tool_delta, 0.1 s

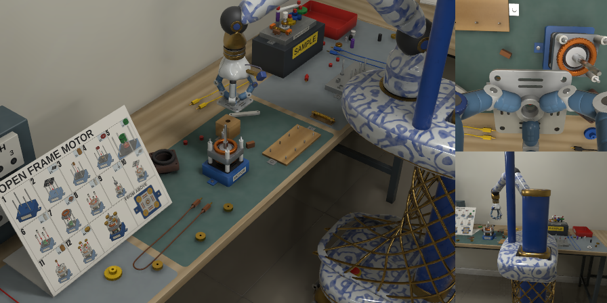R 20 1063 1601, 1 100 0, -92 1 -40, 22, tips 0 -20 132, 16 9 132, -16 9 132. Base. Camera 1257, 0 61 79, 100 0 0

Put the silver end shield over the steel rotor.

R539533496499500502485t500509495i487493491m513493492 B500500500
